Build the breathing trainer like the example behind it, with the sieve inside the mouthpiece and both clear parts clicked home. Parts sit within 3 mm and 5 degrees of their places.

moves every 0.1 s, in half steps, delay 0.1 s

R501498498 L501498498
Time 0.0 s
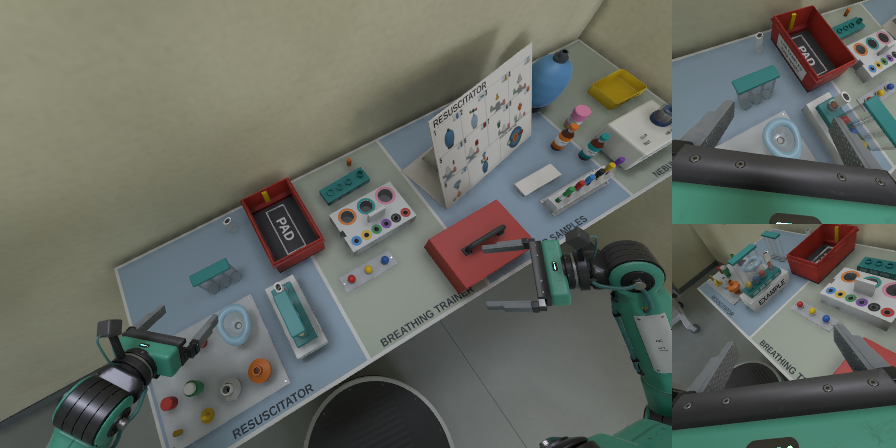C566 R567660292414550507515513598110e656684223 L416664276517568571598493483110e368671165

R501496498 L501496498
R501488498e501490503 L501488498e500490500
R499478497e500478500 L501478498e500480500
R499468497e500468500 L500468496e501470498
R501462496e500460500 L500462496e500464500
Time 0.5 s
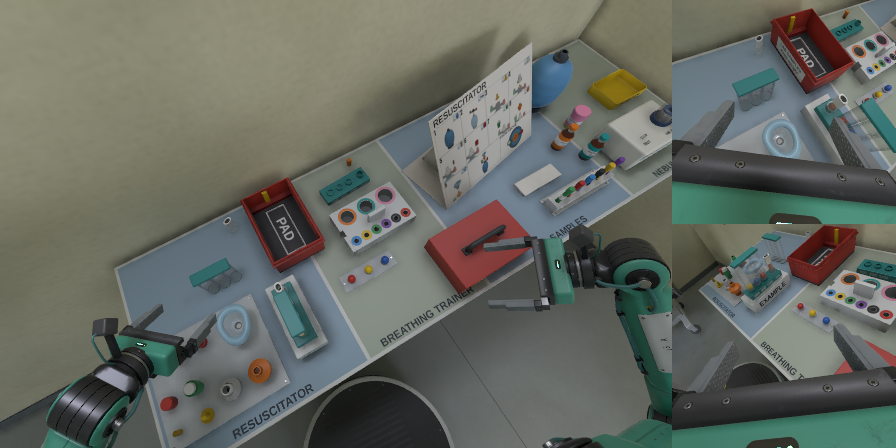C566 R567657292414550507515513598110e656682223 L416661276517568571598493483110e368668165

R501452498e500456504 L501452498e499458504
R501444498e503450508 L501444498e499454508
R501448498e502452505 L501450498e499456504
R501454498e501456503 L501452498e499456502
R499456497e499458502 L501454498e499458502
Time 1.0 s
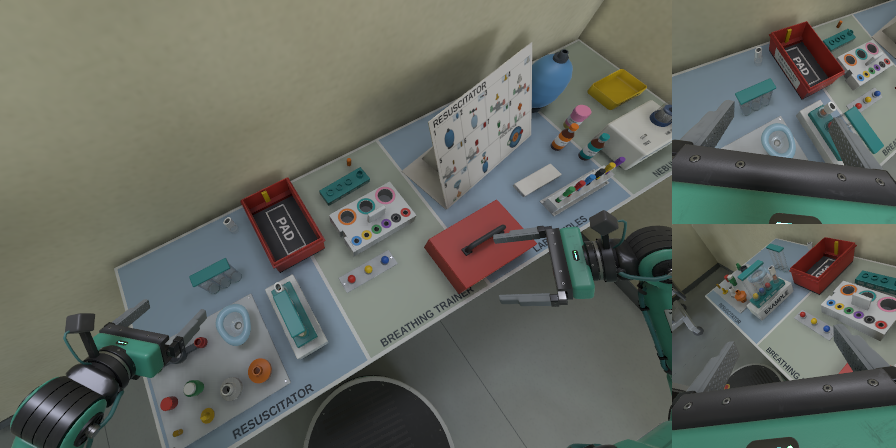C566 R567644292414550507515513598110e657670224 L416649276517568571598493483110e368657165

R499458497e500458500 L499458497e500460500
R501456496e500456500 L499458497e500460500
R501454496e502456501 L499456497e500458500
R501456498e499458502 L501456498e500458500
R499456497e499456502 L501456498e502458501
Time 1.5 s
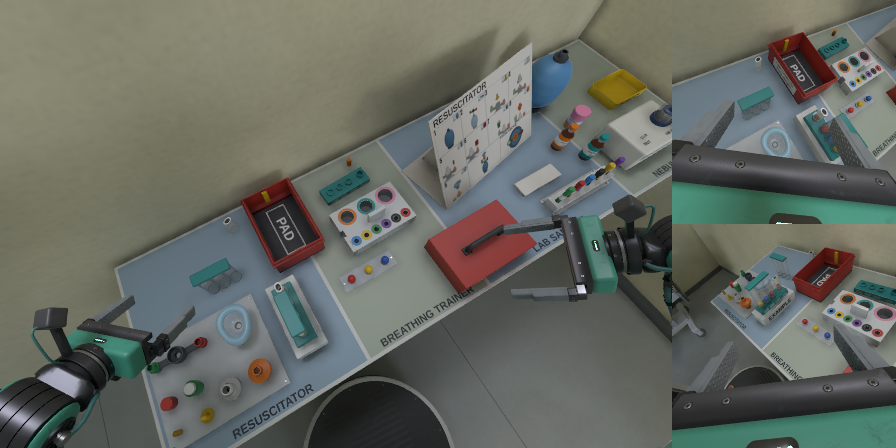C566 R567633292414550507515513598110e657659224 L416637276517568571598493483110e368646165

R501454498e500454500 L501454498e502456501
R501454498e502452501 L501452496e500454500
R501454498e502454501 L501454496e500456500
R500454496e501454503 L501454498e499458502
R500454496e501456503 L499456497e501458503
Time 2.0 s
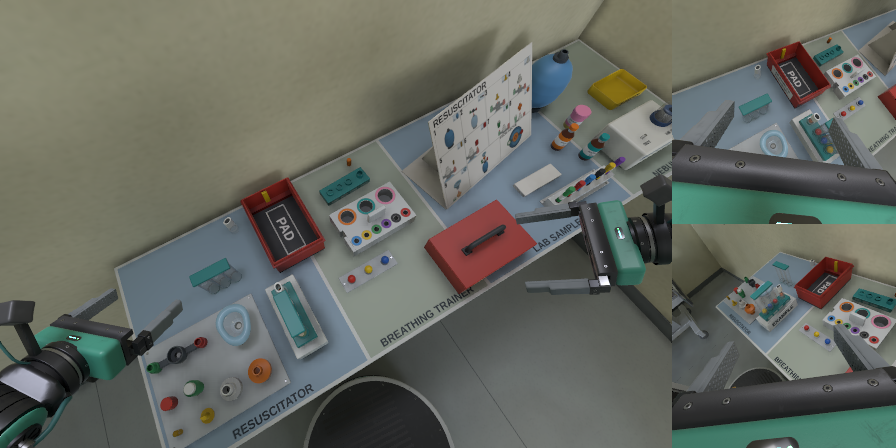C566 R567621292414550507515513598110e657647224 L416625276517568571598493483110e368634165

R501458498e499458502 L499458497e500460500
R501458498e500458500 L501458498e500460500
R501458498e500458500 L501456498e500458500
R499456497e501456503 L501456496e500458500
R499456497e501456503 L500456496e500460500
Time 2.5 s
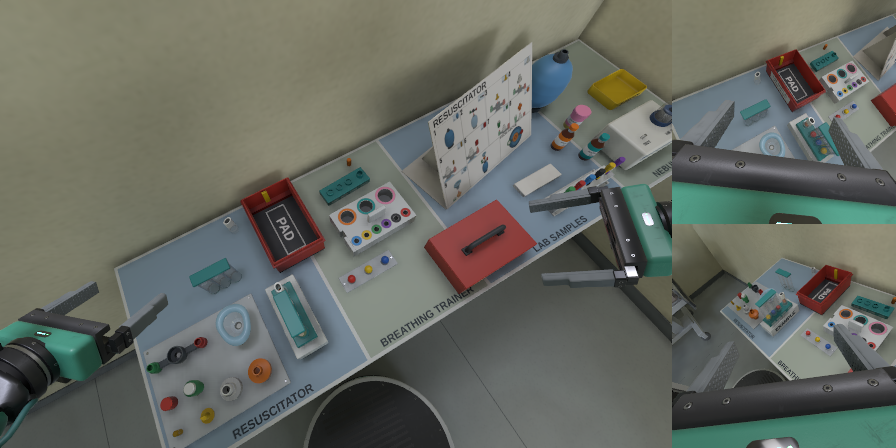C566 R567610292414550507515513598110e657636224 L416614276517568571598493483110e368623165

R501456496e501456503 L499458497e502460501
R501460496e499458497 L501460498e502460501
R501468498e498462493 L501468498e502462494
R499480497e498474495 L501478496e501474496
R500490496 Le501488498
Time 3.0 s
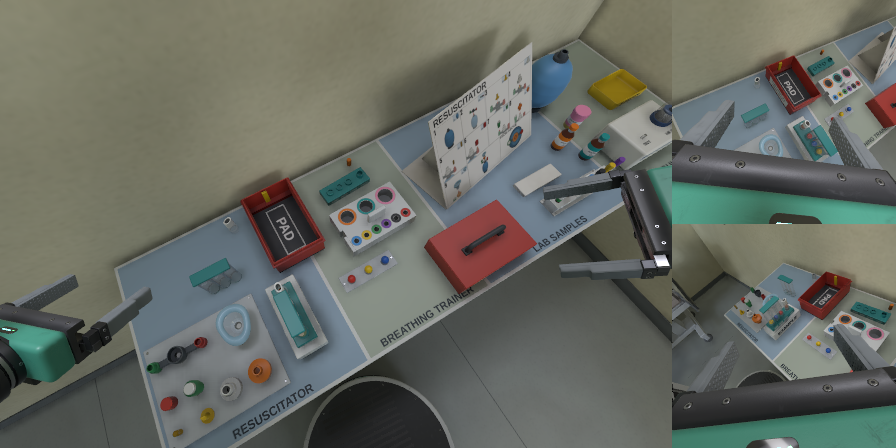C566 R567600292414550507515513598110e656625223 L416605276517568571598493483110e368612165

hold
R501496498
hold
hold
hold
B502495500
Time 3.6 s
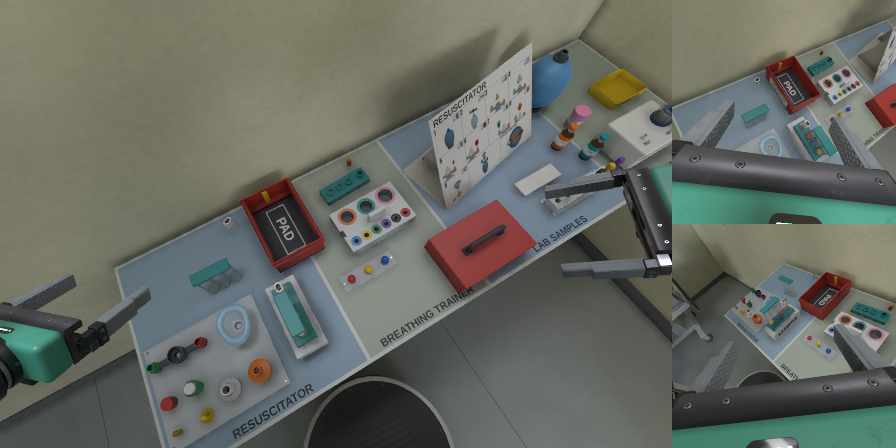C566 R567600292414550507515513598110e656624222 L416605276517568571598493483110e368611164

B507485500
B513472500
B519461500
B523451500
B526445499
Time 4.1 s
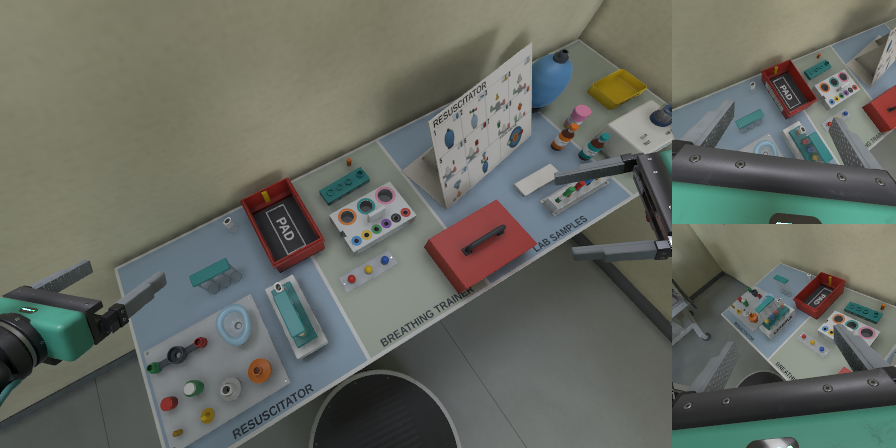C566 R573599299414551507515513598110e664624231 L423605284518568571598493483110e375611173

B526442499
B526443500
B525447500
B522454500
B517463500
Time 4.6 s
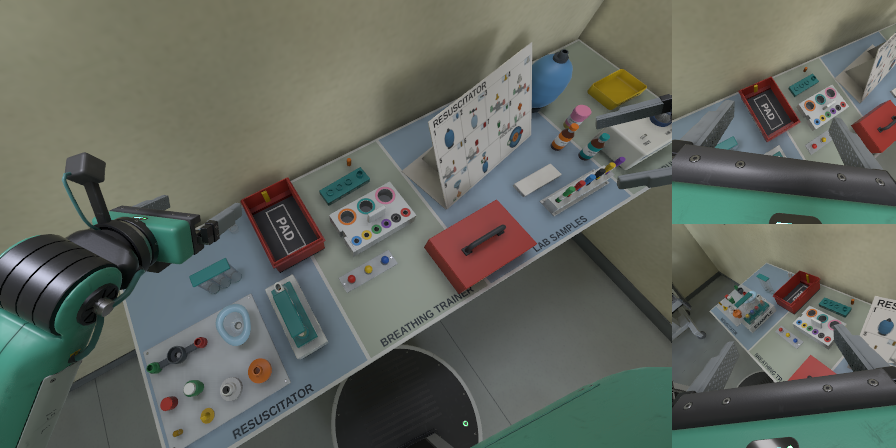C566 R597600324414550507515513598110e685624255 L446604309517568571598493483110e397610197

B512474500
B506487499
hold
L493498491
hold
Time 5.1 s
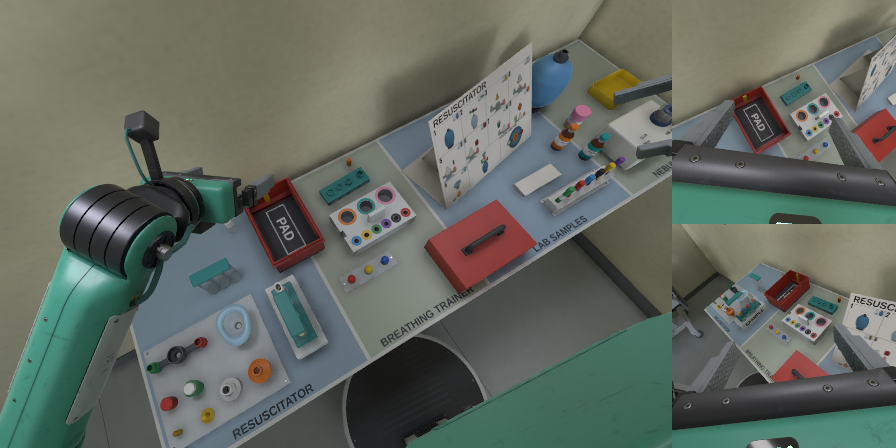C566 R605600334414550507516513598110e694624264 L455604319517568571598493483110e405610206

hold
hold
hold
hold
hold
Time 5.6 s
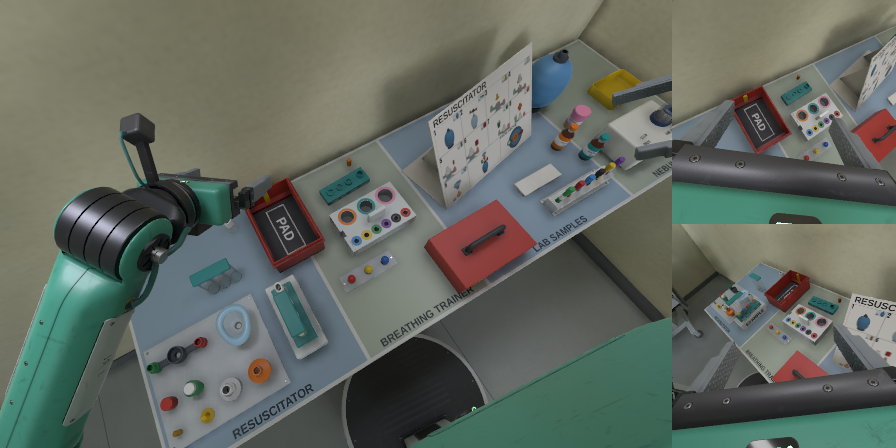C566 R605600334414550507516513598110e694624264 L454604319517568571598493483110e405611207

hold
hold
R501502498 L501502498
R501512498e501512503 L501512498e501514503
R501528498e501528503 L501528498e501530503
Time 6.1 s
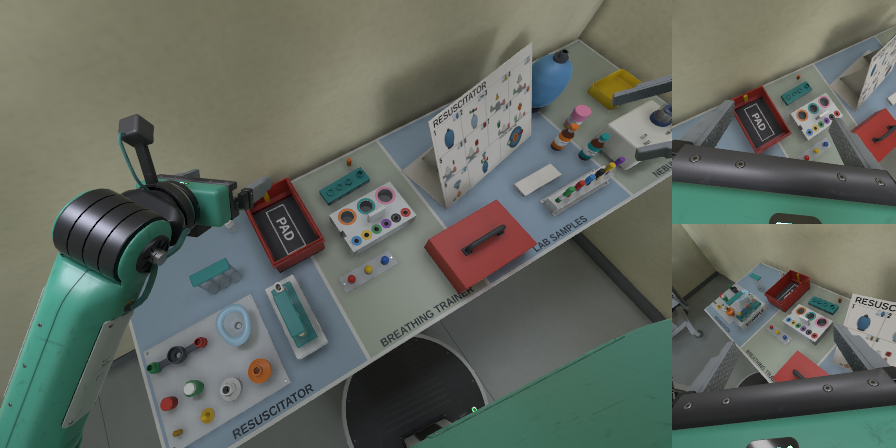C566 R605600334414550507516513598110e693624264 L454605319517568571598493483110e405611207

R501542498e500542500 L501542498e502542501
R501548498e499544497 L501548498e501546498
R501548496e499544497 L499548497e501546498
R501540496e501542503 L500542496e500544500
R499528497e503536510 L501526496e499540508
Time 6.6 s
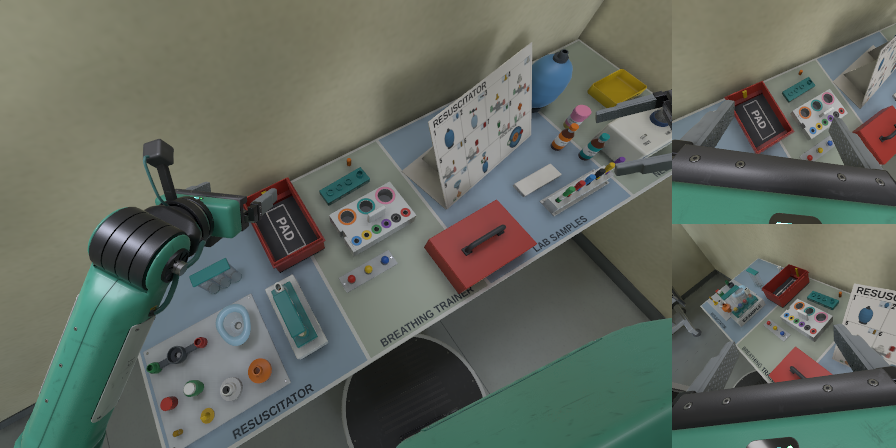C566 R605611334414550507516513598110e693634263 L454616319518568571598493483110e405621206

R499512497e503518510 L501510498
hold
hold
hold
hold
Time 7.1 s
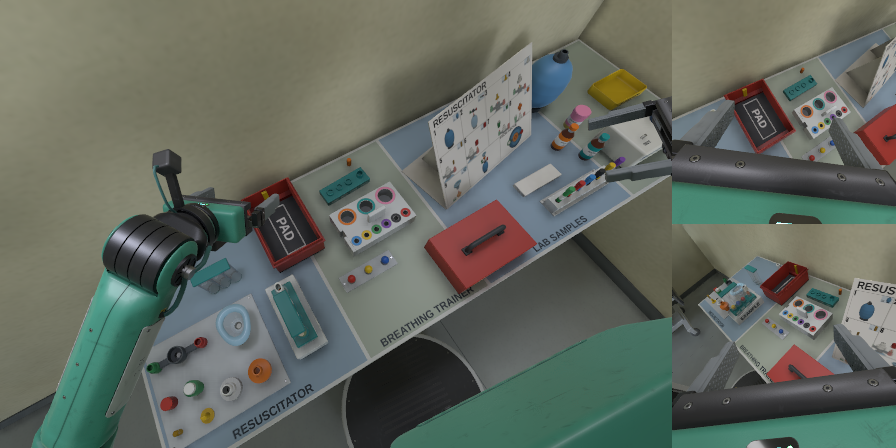C566 R605615334414550507516513598110e694639264 L454619319517568571598493483110e405626207

R489508496
R475518493500500500496
R458532486501498498500
R441544480502496494489
R426558476504496491500
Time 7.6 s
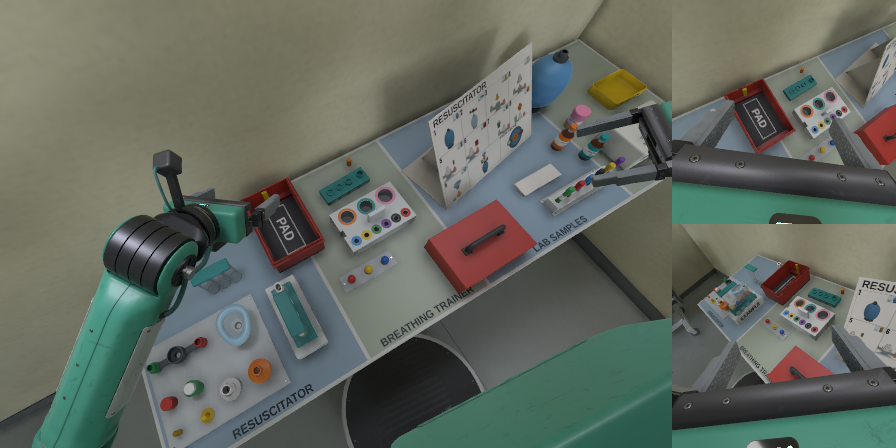C566 R600619333414551507515513598106e693639264 L454619319517568571598493483110e405626207

R416566475502494488490
R414570474503492486500
R414570474503492486489
R412570473503494486500
R412570473503494486489
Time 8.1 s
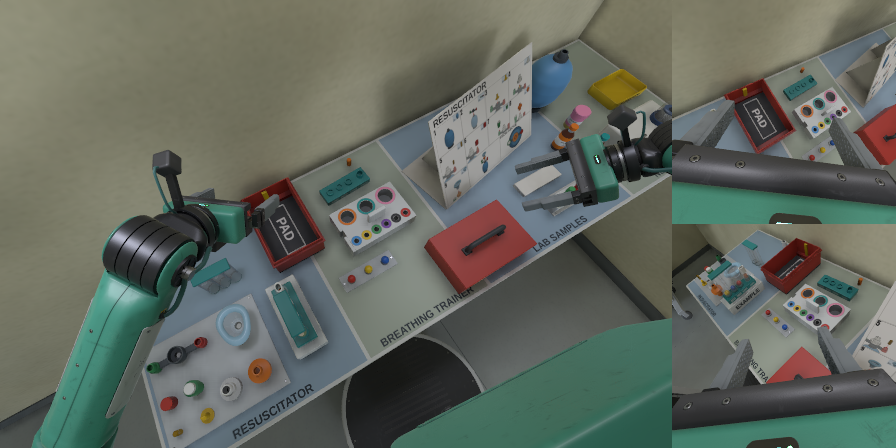C566 R578636327419559503511510599074e694635275 L454619319517568571598493483110e405626207

R414570474503492486500e443542577
R414570474503492486489e417578561
R412568473503492486500e401592546
R412568471504492484490
R414568474504492484500
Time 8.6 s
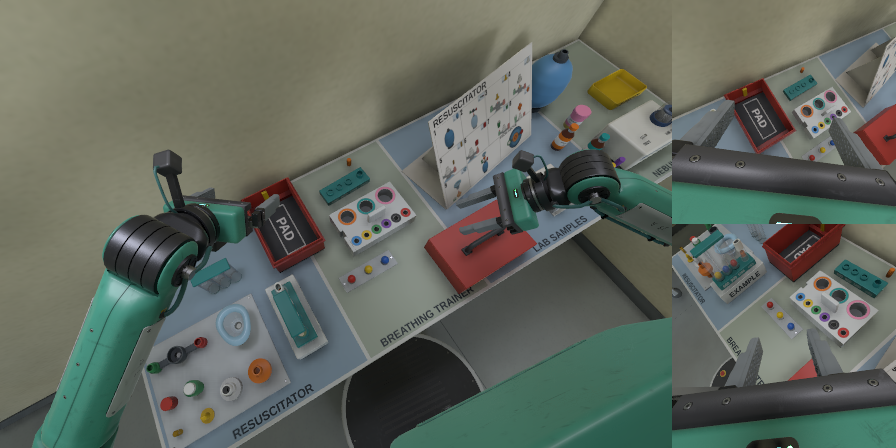C566 R555655320427569499505506600052e679647292 L454619319517568571598493483110e405626207

R414570474503492486500
R414570474503492486500
R416570475503492486500
R417570475503494486500
R420572474503494486500
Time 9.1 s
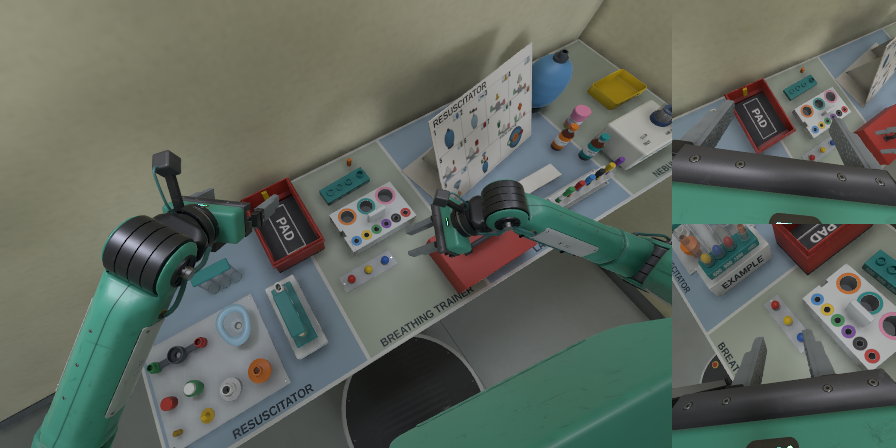C566 R532674314437578497498503600042e651664297 L454619319517568571598493483110e405626207

R420574474505492487500
R423574477505492487500e410528494
R431572480502494488500
R439566481502496490500
R452558486502496494500
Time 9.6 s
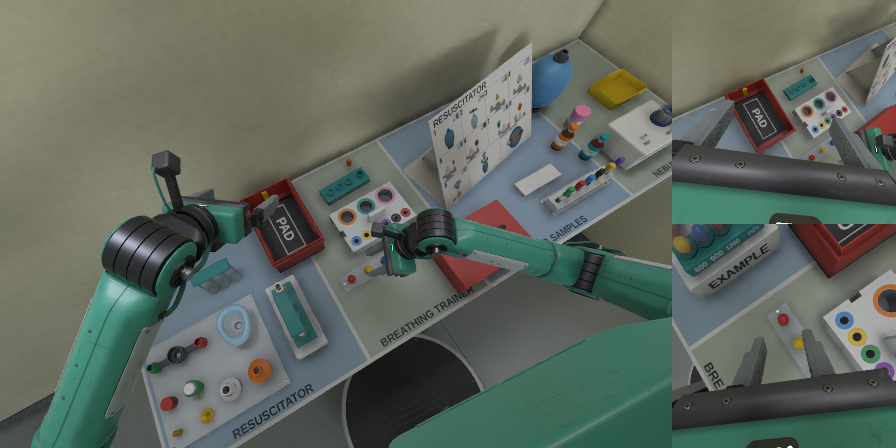C566 R511694308448585495492501600042e628673296 L454619319517568571598493483110e405626207

R467548490
R482534496
R491522496500500500500
hold
hold
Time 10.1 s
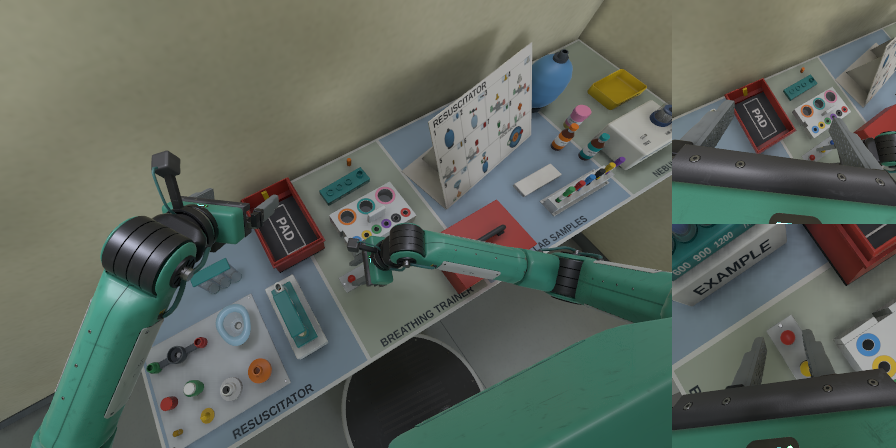C566 R502705306450587495490500600042e620675294 L454619319517568571598493483110e405626207

R503498499
hold
hold
hold
R504496500
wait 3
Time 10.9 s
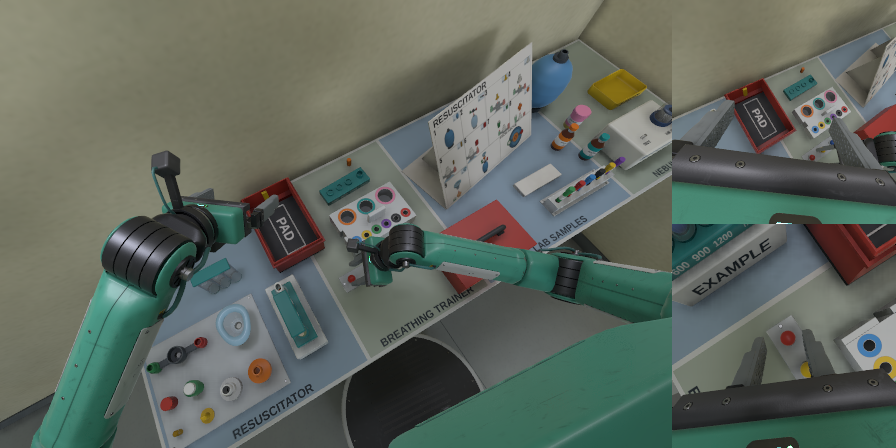C566 R502706306450587495490500600042e620675294 L454619319518568571598493483110e405626207

R503510499
R500524500
R496538500
R494544500
R494542498
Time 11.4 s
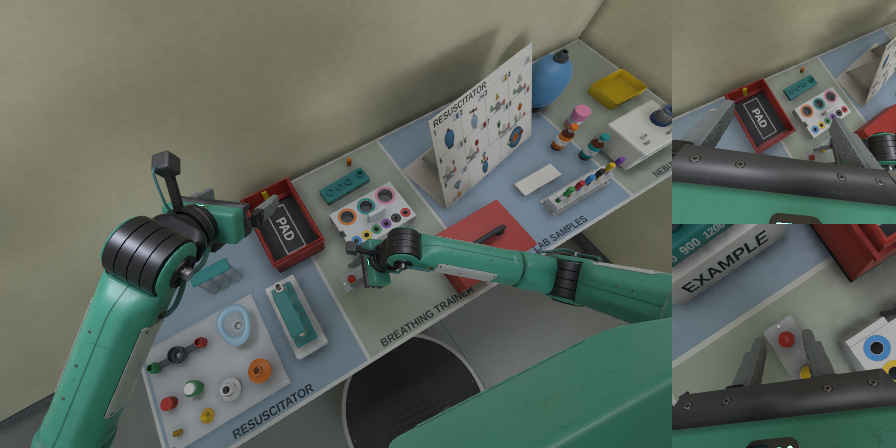C566 R501712306450587495490500600042e620675293 L454619319518568571598493483110e405626207

R494534498
R494522498
R498514499
R500506500
hold
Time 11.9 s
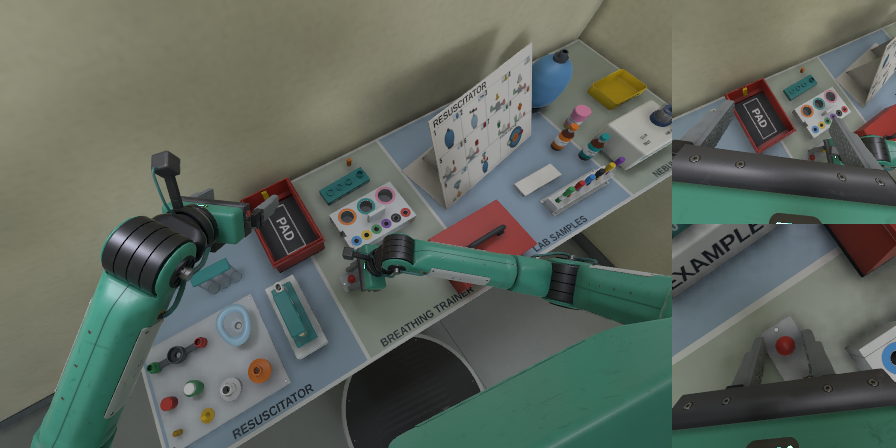C566 R500719306450587495490500600042e618676292 L453619319518568571598493483110e405626207

R503498499
R503498499500500500477
hold
hold
hold
hold
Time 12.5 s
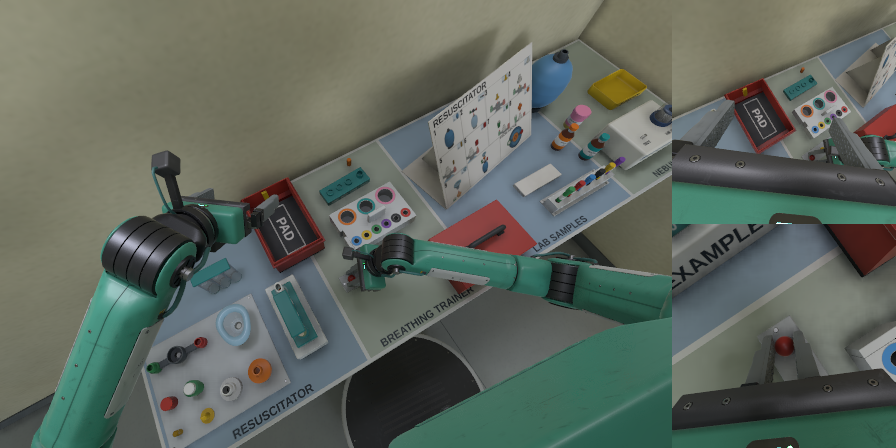C566 R500719306450587495490500600022e618676292 L454619319518568571598493483110e405626207

hold
R503486499
R504468501500502500500e495500502
R504444512500504500500e495496509
R505430526500508500500e493492519
R506422553501514503500e492488527
R507428577500520504500
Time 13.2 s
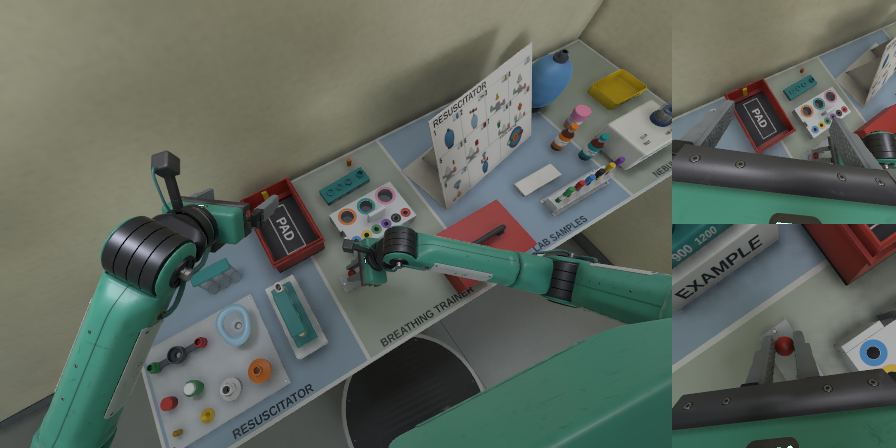C566 R500709309450587497493500600022e618675294 L454619318518568571598493483110e405626207

R506446598500524504500
R506466609500526504500
R506482614501524503500
R508492616501524503500 L503498497
R508500616502524505500e483488523
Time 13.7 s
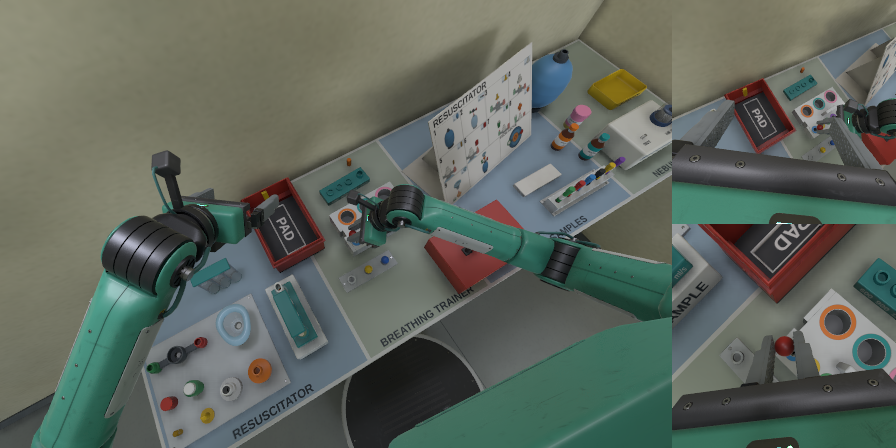C566 R501697334448585507514500599022e616671302 L454619319518568571598493483110e405626207

R508506616502526505500
R506510614502526505500
R505512613503524503500
R504518604501522503500
R503520595501520503500
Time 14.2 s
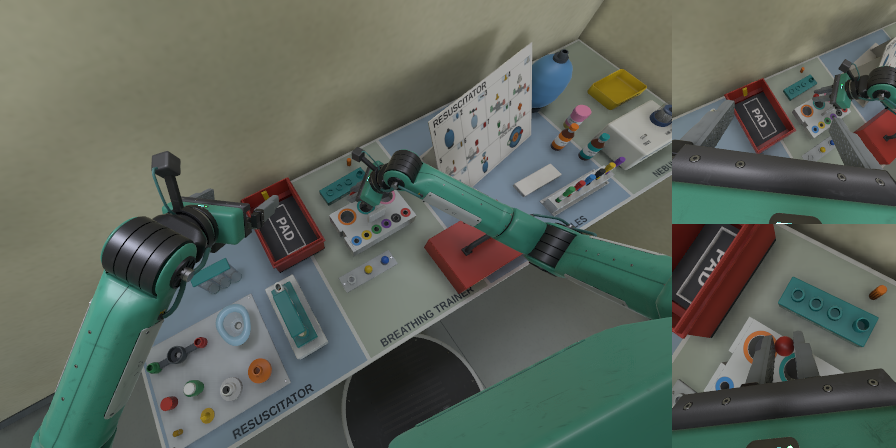C566 R502699365448583520535500594022e611667309 L454619318517568571598493483110e405626207

R500524575501516503500
R499524553501510503500
R498522529
R499518515
hold
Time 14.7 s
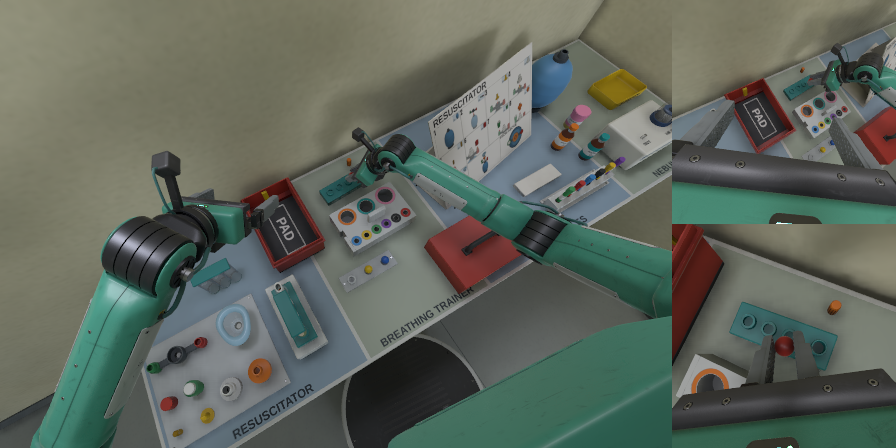C566 R501705383449582526546501589022e604664313 L454619318518568571598493483110e405626207

hold
R503498499
hold
R500500500
R494506504
R488516508
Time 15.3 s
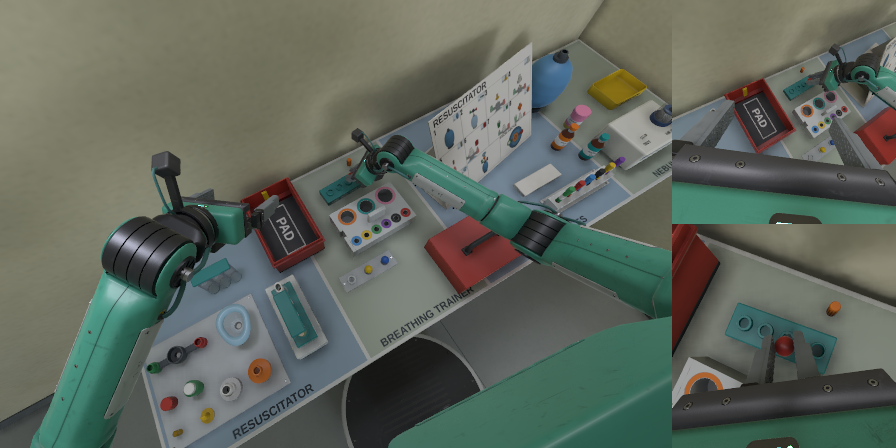C566 R501707384449582526546500589022e604664313 L454619318518568571598493483110e405626207

R489526507e474500496
R493530502
R500526500
R504516500500500500510
R503506499
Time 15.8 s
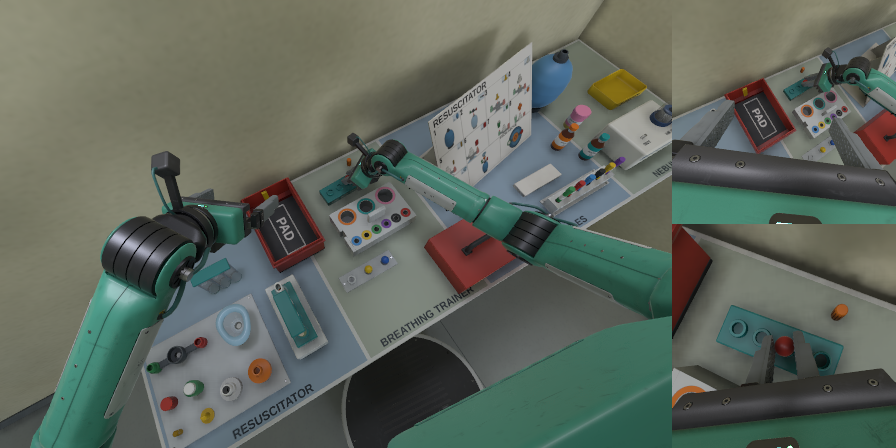C566 R498713386449582526546500589022e599664313 L453619318518568571598493483110e405626207

hold
R501498498
hold
hold
hold
R506484496
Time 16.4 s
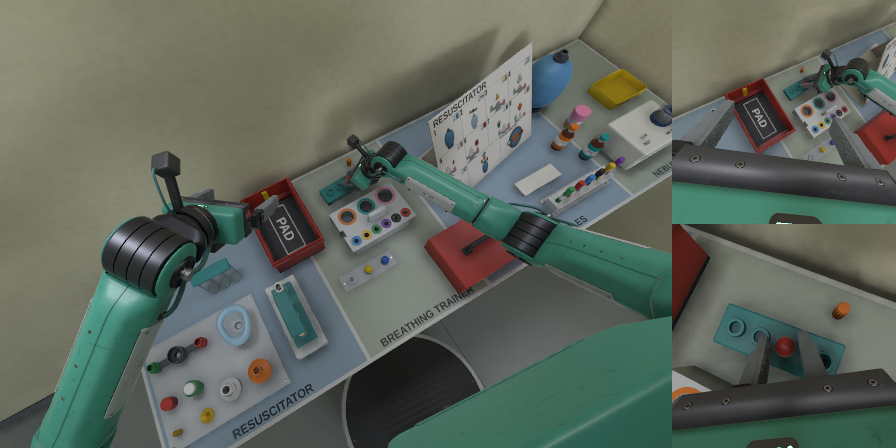C566 R498714386449582526546500589032e599664313 L454619318518568571598493483110e405626207

R508470490
R514454473
R519444454
R522442429502494501500
R526448409500488500506
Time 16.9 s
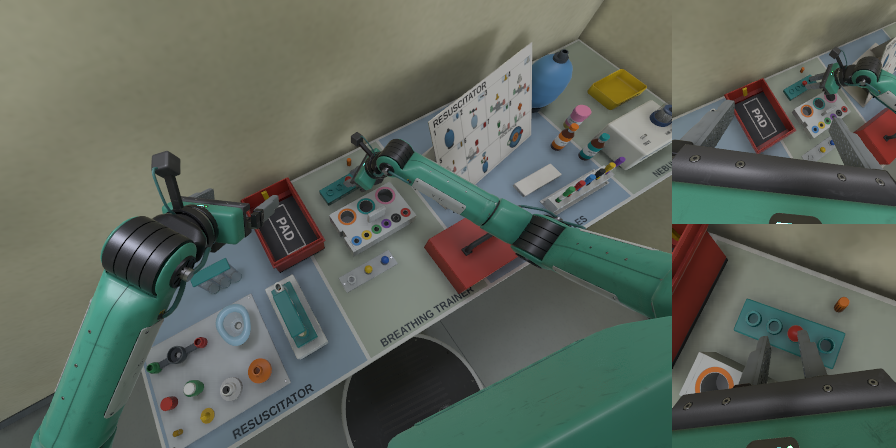C566 R501704378449582526546500589032e604665312 L454619318518568571598493483110e405626207

R530456398500484500500e552520468
R531464394500484500500
R530472392500482500500
R528476391500482500504
R527482388500482500500
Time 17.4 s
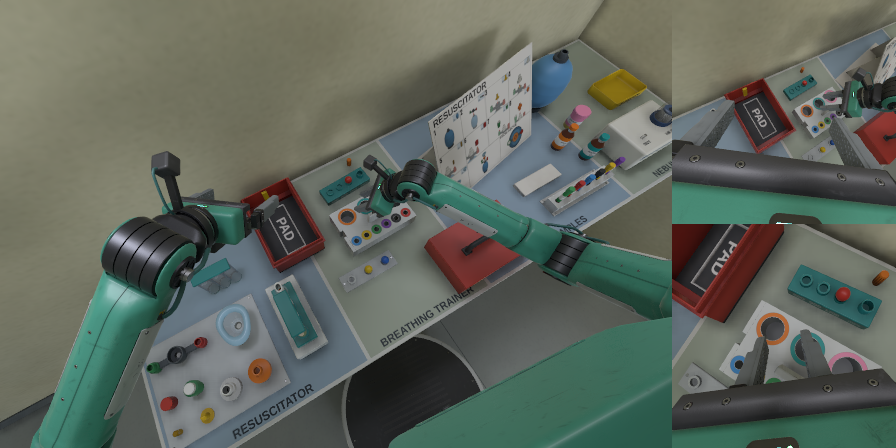C566 R508695351446582519532499595042e619670303 L454619318518568571598493483110e405626207

R527488388498484499500
R528498387498484499500e540514457
R525510390499482502500e539514453
R518530402499484502500
R513544419500486500500
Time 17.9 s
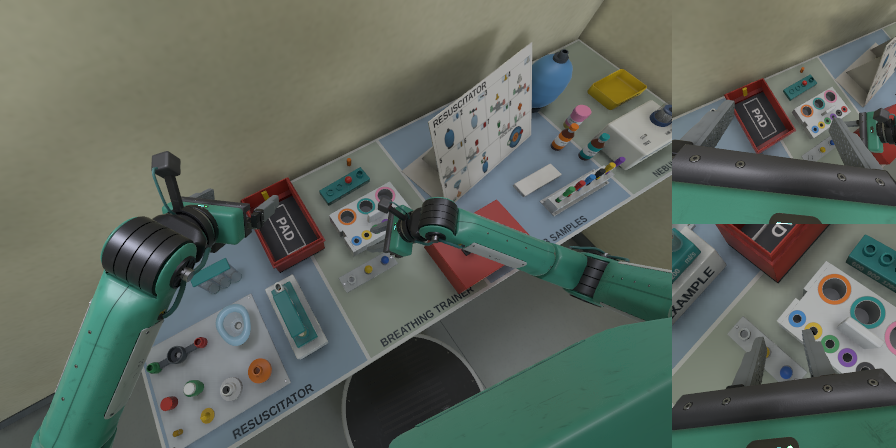C566 R515694322443582511518499598042e631673293 L454619318518568571598493483110e405626207

R506550449500490500500
R500550472500494500500
R499540487
R500526496
R500510500
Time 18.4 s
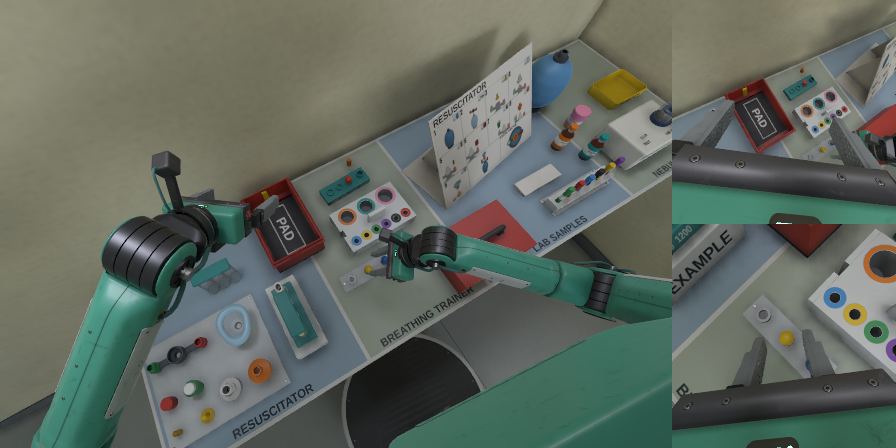C566 R515706313443582507512499599042e635675286 L454619318518568571598493483110e405626207

hold
R503498499
hold
R503500499
R500508500500498500500
R496518500
R491530501
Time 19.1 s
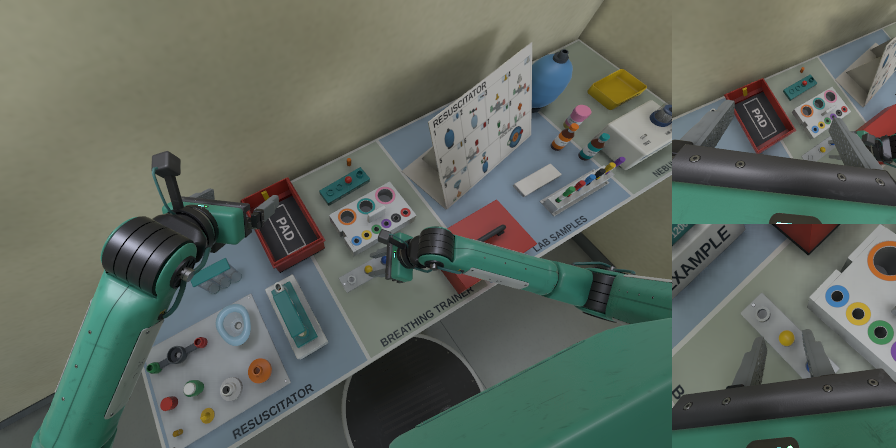C566 R515709313443582507511499599042e635675285 L454619318518568571598493483110e405626207

R489536502498500499500
R491534501
R494526500
R496518499
R498512499
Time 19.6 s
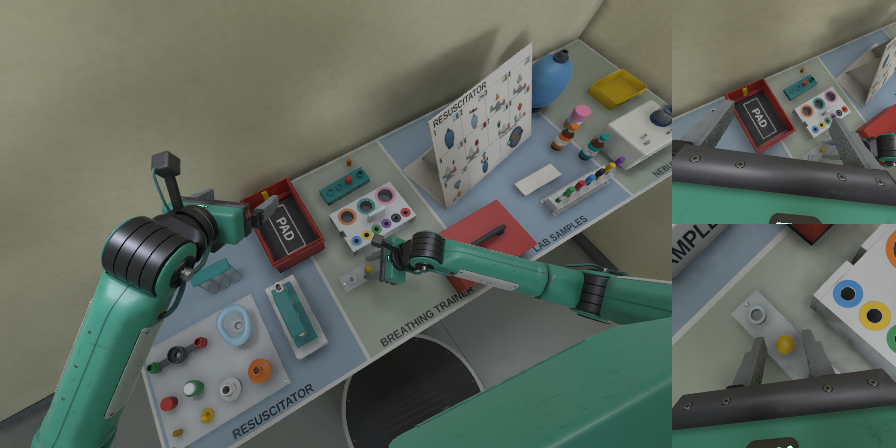C566 R512717313444582506511500599042e633676285 L454619318518568571598493483110e405626207

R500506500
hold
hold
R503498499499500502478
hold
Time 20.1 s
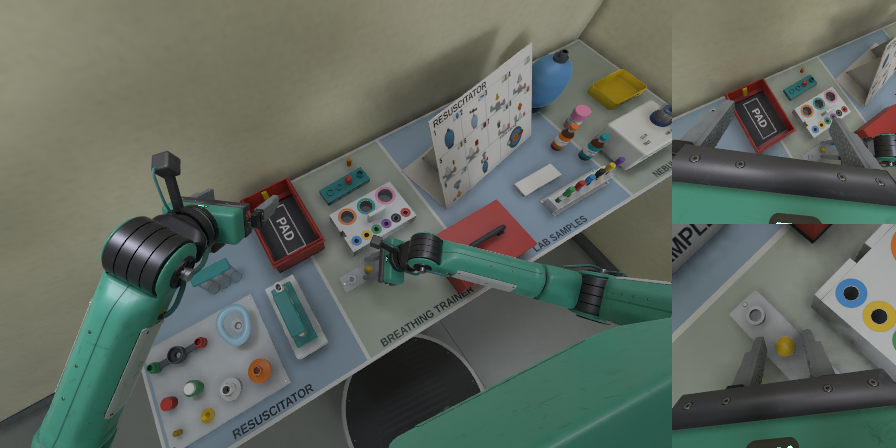C566 R511718313443582506511500599040e632677284 L454619318518568571598493483110e405626207

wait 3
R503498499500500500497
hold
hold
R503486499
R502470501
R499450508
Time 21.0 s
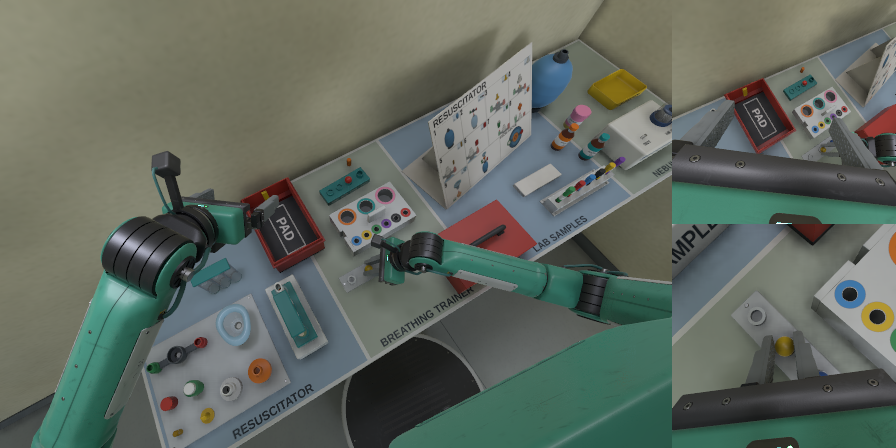C566 R512716313443582506511501599022e632677284 L454619318518568571598493483110e405626207

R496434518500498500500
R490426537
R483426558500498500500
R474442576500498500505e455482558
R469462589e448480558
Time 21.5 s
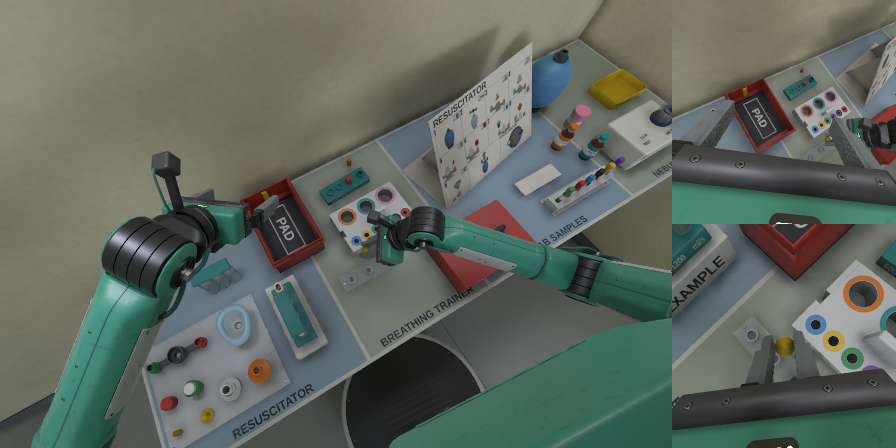C566 R508699323443582505510500600022e628674294 L454619318517568571598493483110e405626207

R464480595502498501500e449476556
R465490598502496501500e447474555
R465500598
R465506598500498500500
R463512597
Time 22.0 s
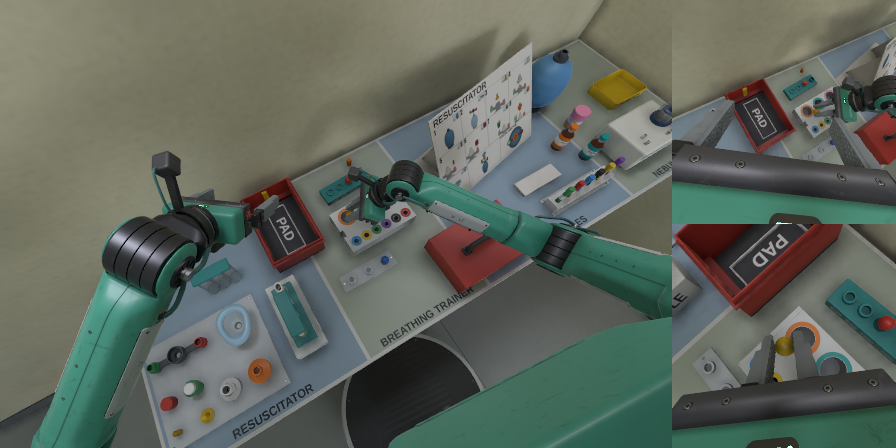C566 R499697349443582504507500600022e615668308 L454619318518568571598493483110e405626207

R465514594502498501500
R466518584
R471520572502498501500
R475524555e445478516
R481524538
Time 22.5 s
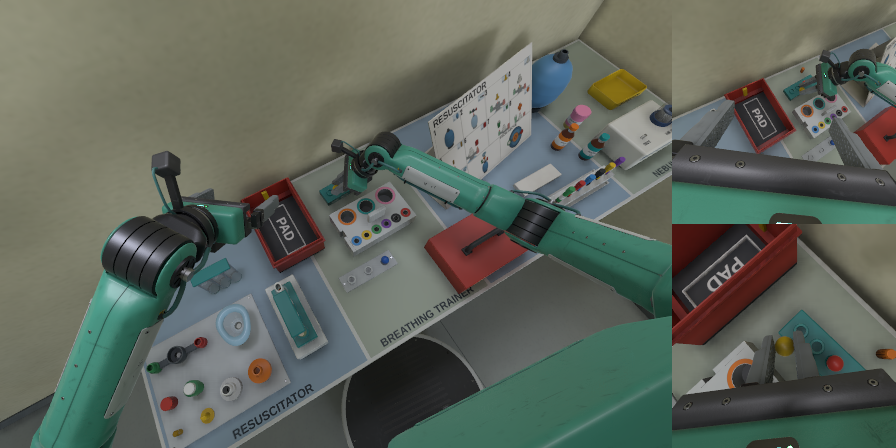C566 R489702371443582503505500600022e600659318 L454619318517568571598493483110e405626207

R489520519
R495516509
hold
hold
hold
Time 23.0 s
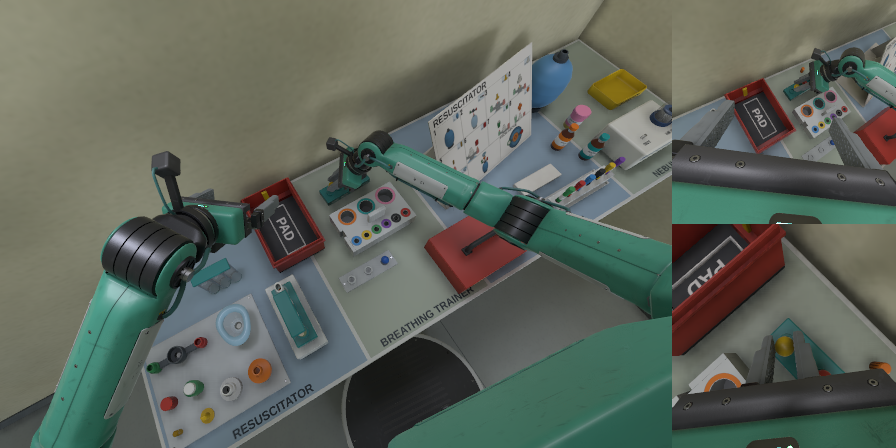C566 R486706375443582503505500600022e593657319 L454619318518568571598493483110e405625207

R496510499
R489520500
R488528498
R494530498
R501524498
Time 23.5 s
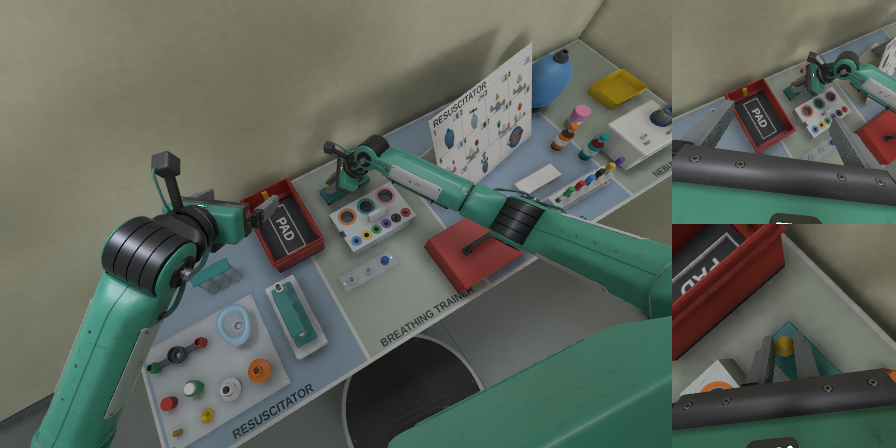C566 R484711375443582503505500600022e591657319 L453619318518568571598493483110e405625207

R503514499500500500510
R503506499
hold
hold
hold
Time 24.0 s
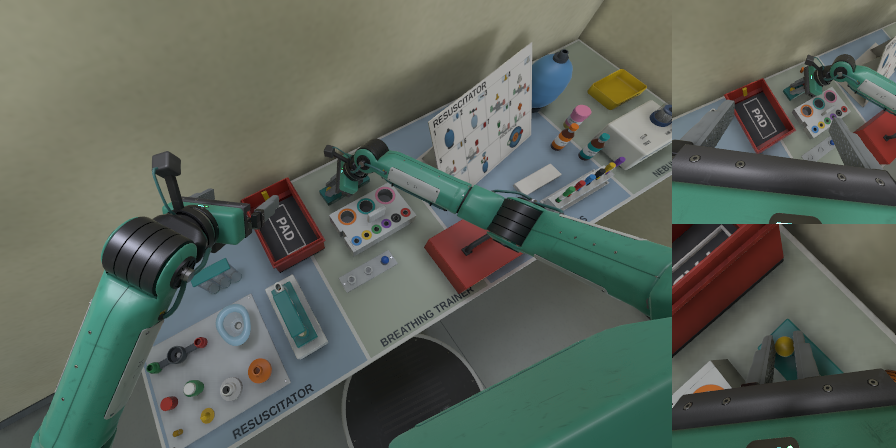C566 R484714376443582503505500600022e589657318 L454619318518568571598493483110e405625207

hold
hold
hold
hold
R505484498
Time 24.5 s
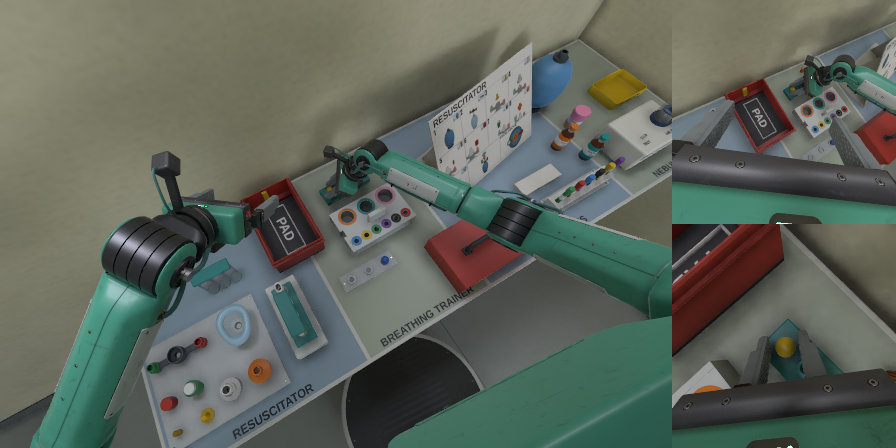C566 R484714376443582503505500600032e589657318 L454619318518568571598493483110e405625207

R508466497
R512442490
R520426482e530504505
R529416464500502500500
R538418444499502497506
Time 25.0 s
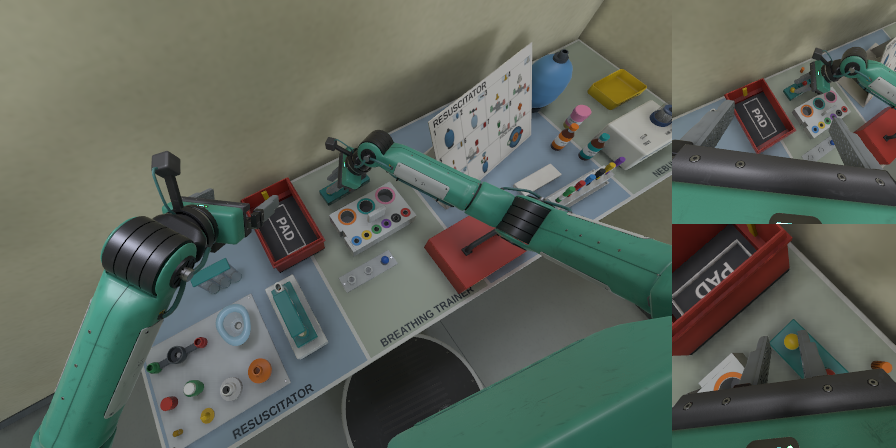C566 R487702373443582503505500600032e594657319 L454619318518568571598493483110e405626207

R550434425499502497500
R560458414499502497500
R569482408500502496500e571530465
R572498410500502496505
R574510410497502497500
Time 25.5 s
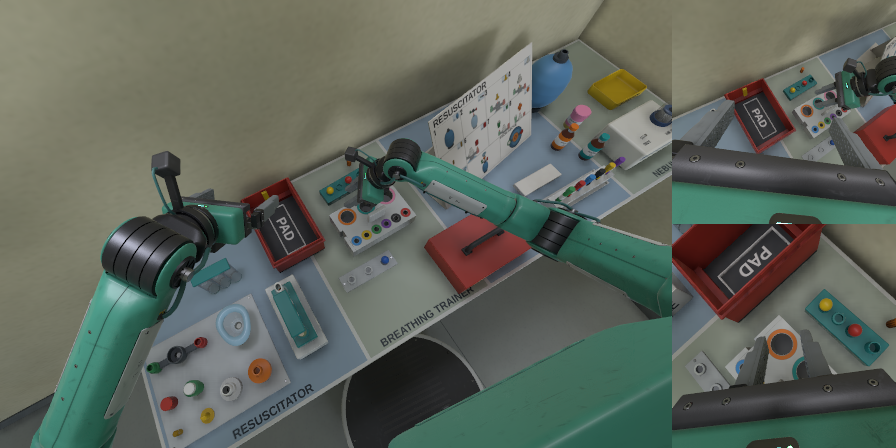C566 R501689352446584505508499600043e612663315 L454619318518568571598493483110e405626207

R576518411497502497500
R575524413500502496500
R573530414500502496500e574518445
R566536420499502497500e566514444
R557542429499502497500e558510447
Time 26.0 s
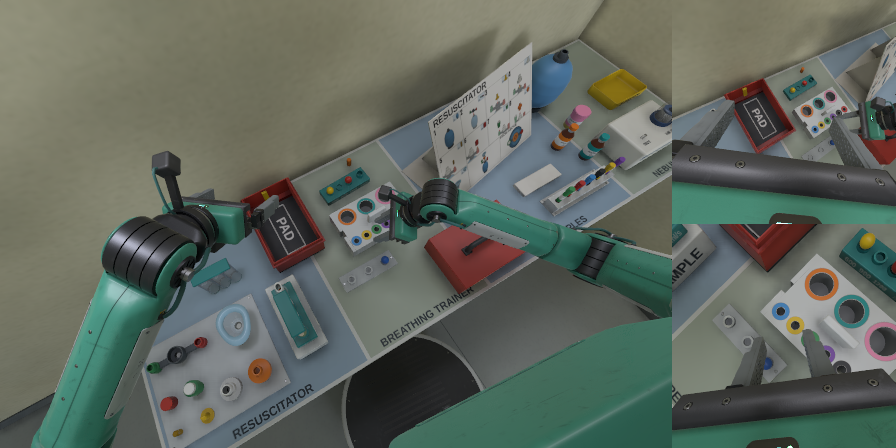C566 R520695330449586506510499599043e633669302 L454619318518568571598493483110e405626207

R539544448499502497500
R522546465
R509536482
R503524493
R501510498
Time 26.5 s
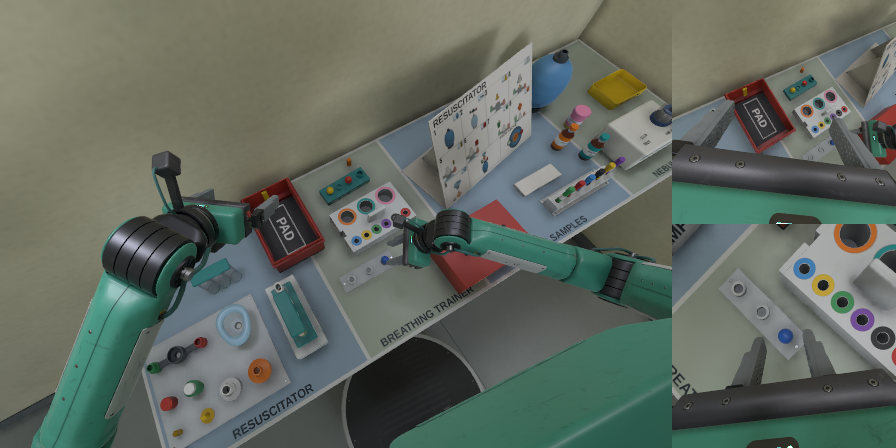C566 R527706320450586506511500599043e643671292 L454619318518568571598493483110e405626207

R501504498
hold
hold
R498506499
R494518500
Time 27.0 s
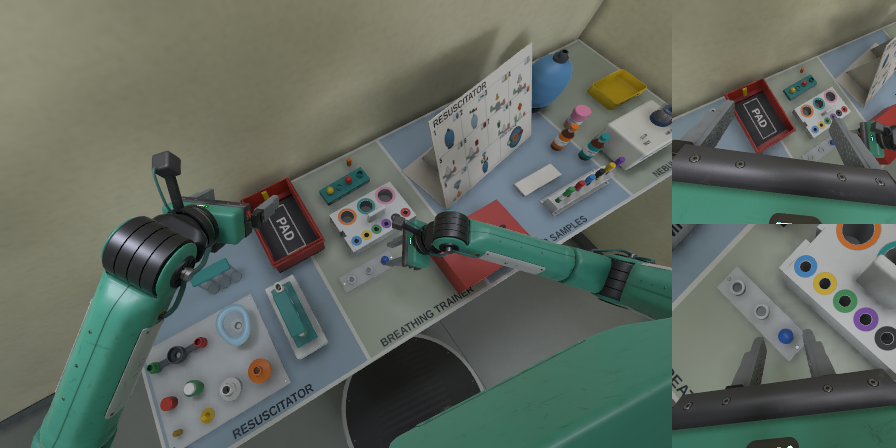C566 R527707320450586506511500599043e643671291 L454619318518568571598493483110e405626207

R492532499
R490540498
R492536499501500498500
R494528500
R496520500500500500500
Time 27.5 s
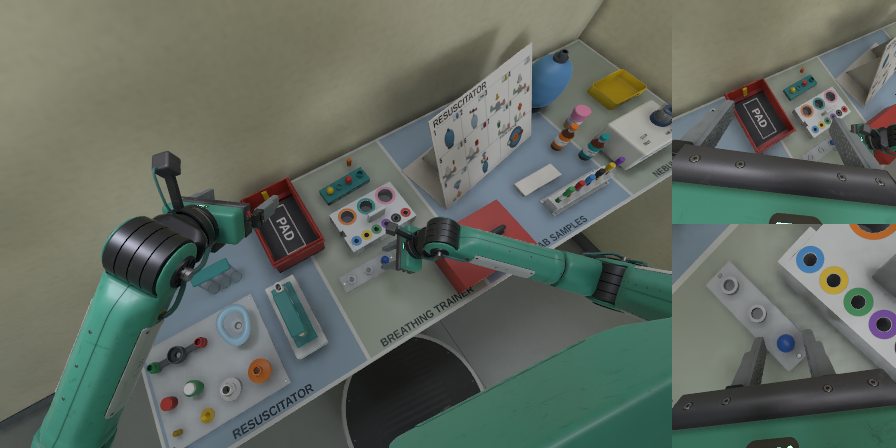C566 R524716320451587506511500599043e640672290 L454619318517568571598493483110e405626207

R498514499
hold
hold
R503498499500500500477
hold
